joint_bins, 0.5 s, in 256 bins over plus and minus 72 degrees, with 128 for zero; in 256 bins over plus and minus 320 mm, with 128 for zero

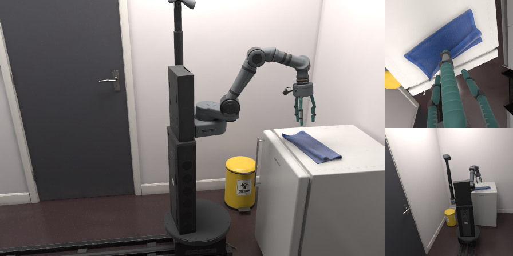R joints 59 -40 18 89 -31 78 -51, 495 -306 996, 7 -17 -98, 20 -96 18, 76. Torso joints 683. Base. Camera -541 -1755 1678, 26 88 -39, 96 -28 -1

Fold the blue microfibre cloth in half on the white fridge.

128 111 117 158 119 104 199 152 128 128 128 128
